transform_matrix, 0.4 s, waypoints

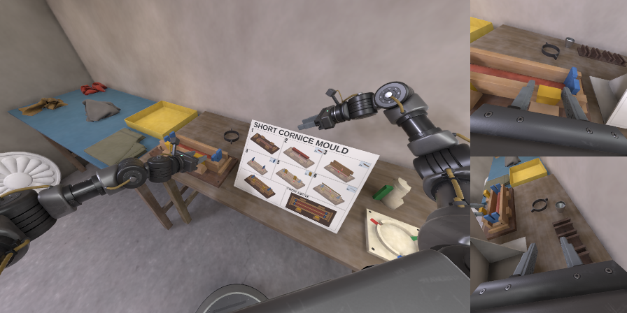R 644 -449 210, 59 51 -62, 66 -75 1, 46. L 664 25 101, 67 -58 -45, -66 -75 -1, 54. Base. Camera 130 -19 589, 70 -16 -70, -23 -97 0
right matrix: 0.468 0.656 0.592 0.644 0.413 -0.755 0.510 -0.449 0.781 0.006 -0.624 0.210; gripper: 0.046
left matrix: 0.339 -0.658 0.672 0.664 -0.303 -0.753 -0.585 0.025 0.891 -0.005 -0.454 0.101; gripper: 0.054
base: 0.000 0.000 0.000

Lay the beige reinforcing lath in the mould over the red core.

right matrix: 0.468 0.656 0.592 0.635 0.413 -0.754 0.510 -0.456 0.781 0.006 -0.624 0.207
left matrix: 0.346 -0.659 0.668 0.660 -0.312 -0.752 -0.581 0.027 0.885 -0.008 -0.466 0.110
